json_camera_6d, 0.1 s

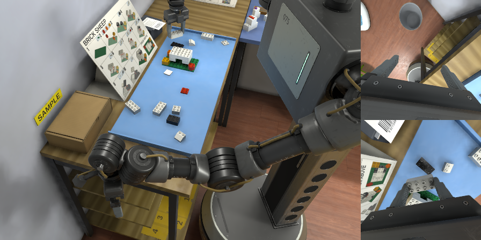R -22 -426 1485, -3 66 75, 87 -35 34, 62. L -183 219 890, -3 67 74, -18 -74 65, 110. Base. Camera 927, 3 -67 -75
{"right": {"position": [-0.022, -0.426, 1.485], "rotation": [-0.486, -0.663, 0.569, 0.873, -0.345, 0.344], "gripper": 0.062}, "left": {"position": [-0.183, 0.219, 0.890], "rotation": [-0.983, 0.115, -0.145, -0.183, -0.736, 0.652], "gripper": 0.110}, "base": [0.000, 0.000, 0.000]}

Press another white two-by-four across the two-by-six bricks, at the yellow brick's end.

{"right": {"position": [-0.022, -0.413, 1.464], "rotation": [-0.631, -0.591, 0.503, 0.775, -0.455, 0.438], "gripper": 0.052}, "left": {"position": [-0.183, 0.219, 0.890], "rotation": [-0.983, 0.115, -0.145, -0.183, -0.736, 0.651], "gripper": 0.110}, "base": [0.000, 0.000, 0.000]}
